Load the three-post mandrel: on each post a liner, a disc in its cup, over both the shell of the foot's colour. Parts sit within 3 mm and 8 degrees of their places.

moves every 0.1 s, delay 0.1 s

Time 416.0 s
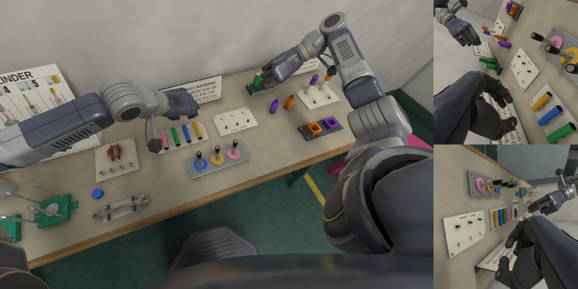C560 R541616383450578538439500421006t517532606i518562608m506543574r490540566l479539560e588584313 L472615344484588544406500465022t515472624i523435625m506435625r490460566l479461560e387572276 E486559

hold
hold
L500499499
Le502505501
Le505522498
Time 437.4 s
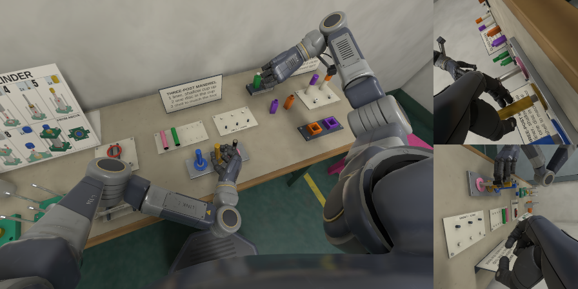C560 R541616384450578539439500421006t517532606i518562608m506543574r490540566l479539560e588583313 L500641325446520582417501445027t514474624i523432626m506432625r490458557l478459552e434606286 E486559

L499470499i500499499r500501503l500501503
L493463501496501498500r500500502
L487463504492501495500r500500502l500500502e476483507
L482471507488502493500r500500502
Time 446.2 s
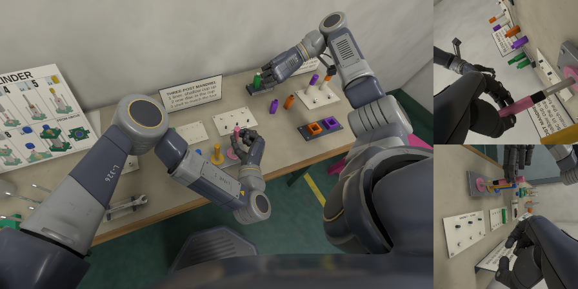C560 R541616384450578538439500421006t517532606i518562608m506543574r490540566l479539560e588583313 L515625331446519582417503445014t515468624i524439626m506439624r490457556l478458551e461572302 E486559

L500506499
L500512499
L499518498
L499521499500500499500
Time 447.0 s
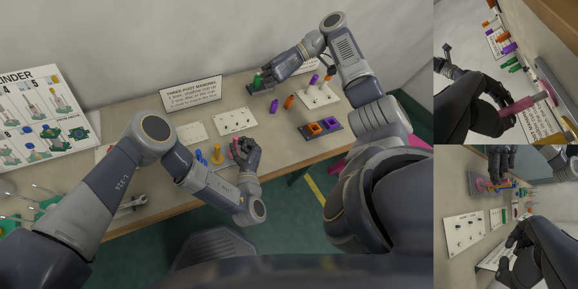C560 R541616384450578538439500421006t517532606i518562608m506543574r490540566l479539560e588583313 L515638331446519582417503445014t515468624i524439626m506439624r490457556l478458551e464581299 E486559

L499507499t501494498i500503499m500502499
L499503499t500501500i500499500m500499500
Lt500502500i499498500m500498500
Lt500503500i499497500m500497500
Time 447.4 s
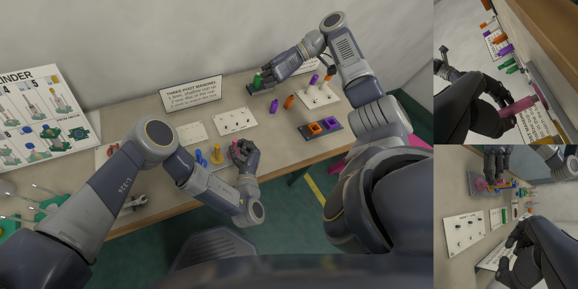C560 R541616384450578539439500421006t517532606i518562608m506543574r490540566l479539560e588583313 L515641331446519582417503445018t515470624i524437626m506437625r490457556l478458551e464582298 E486559

Lt500504500i500496500m500496500
Lt500506500i500494500m500494500r500502504l500502504
Lt500501500i500498500m500499500r500501503l500501503
L500488499t500508500i500492500m500492501r500502507l501502506
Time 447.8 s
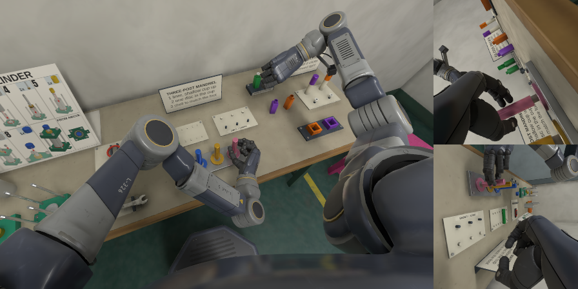C560 R541616384450578539439500421006t517532606i518562608m506543574r490540566l479539560e588583313 L515640331446519582417503445027t515474624i524432626m506432625r490458559l478460554e464582298 E486559

L499473499t500515500i500485500m500485501r500500504
L494463496498501499500t500516500i500484500m500484500r500500504l500500503e486474511
L489458493494503497500r500500502l500500502e477467513
L483462489490505496500r500500502l500500502
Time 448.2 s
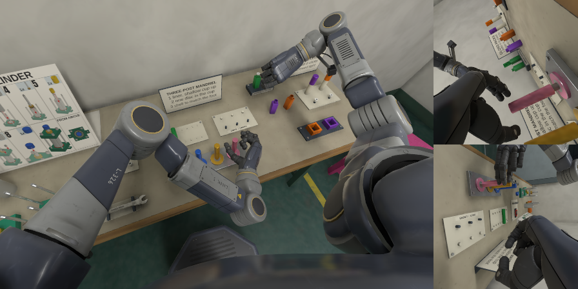C560 R541616384450578538439500421006t517532606i518562608m506543574r490540566l479539560e588583313 L512624329450526583415502448058t515490624i524416626m506416625r490459564l478460558e457572302 E486559

L477471486487506495500
L474476485486506494500r500500502
L474477485486507493500r500501501e449474499
L475477485486507493500r500501501
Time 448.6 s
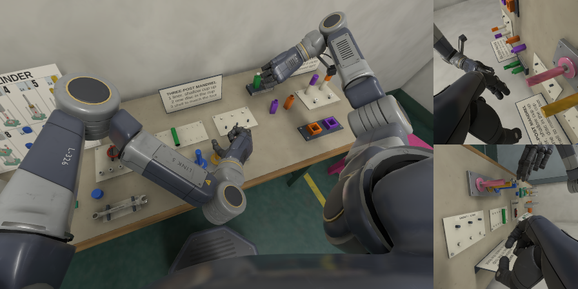C560 R541616383450578538439500421006t517532606i518562608m506543574r490540566l479539560e588583313 L502614323463548579410500457060t515491624i524416626m507416625r490459566l478460559e436560304 E486559

L476478485486507494500
L479481486488506495500
L483485489490504496500
L490491494494502498500
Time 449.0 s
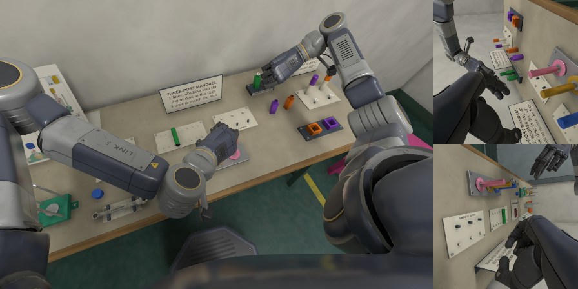C560 R541616384450578539439500421006t517532606i518562608m506543574r490540566l479539560e588583313 L494607318473564572406500465060t515491624i524416626m506416625r490460566l478460559e415551299 E486559

L496496497498501499500
hold
hold
hold
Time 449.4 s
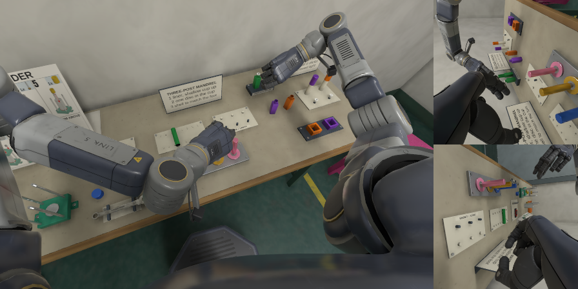C560 R541616384450578538439500421006t517532606i518562608m506543574r490540566l479539560e588583313 L493607317473564572406500465060t515491624i524416626m506416625r490460566l478460559e412550297 E486559

hold
hold
hold
hold
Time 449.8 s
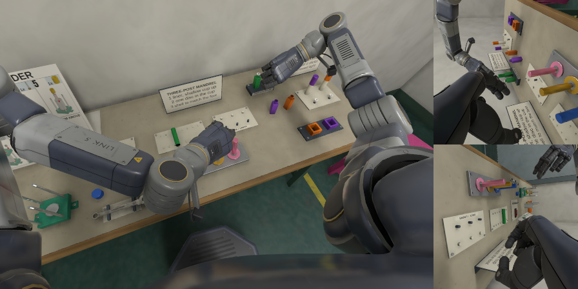C560 R541616384450578539439500421006t517532606i518562608m506543574r490540566l479539560e588583313 L493607317473564572406500465060t515491624i524416626m506416625r490460566l478460559e412550297 E486559

hold
hold
hold
hold
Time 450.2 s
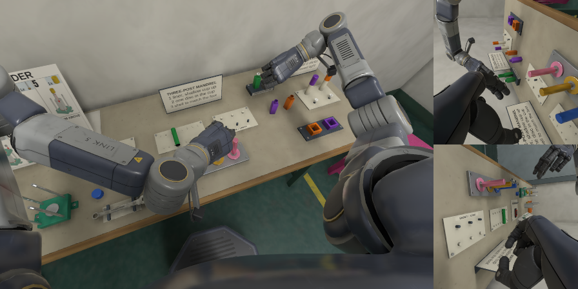C560 R541616384450578539439500421006t517532606i518562608m506543574r490540566l479539560e588583313 L493607317473564572406500465060t515491624i524416626m506416625r490460566l478460559e412550297 E486559

done
